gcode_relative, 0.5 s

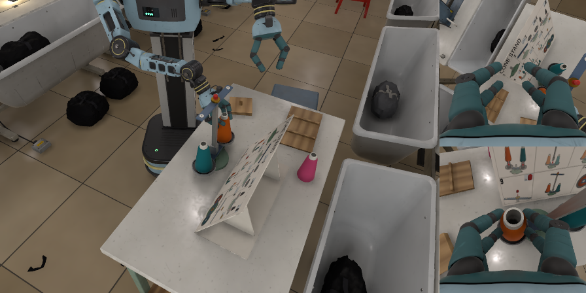R 500 273 139, 42 57 -71, 80 -59 0, 27, tips 19 -21 131, 19 23 131, -19 27 131, -19 -25 131. L 578 401 439, 58 19 -79, 6 -98 -19, 34, tips 19 25 131, 19 -25 131, -19 -25 131, -19 25 131. Base. Camera 1357 250 942, -67 1 -74, -2 100 3

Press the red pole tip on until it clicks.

T1 G91 G1 X0.4 Y0.3 Z0.0 A0.0 B0.0 C0.0 S34.9
T1 M100 (thumb) 0.4 -13.0 2.5
T1 M100 (index) 0.0 18.9 5.1
T1 M100 (middle) 0.0 22.1 4.9
T1 M100 (ring) 0.0 -20.4 5.1
T2 G91 G1 X0.0 Y0.0 Z0.0 A0.0 B0.0 C0.0 S33.9
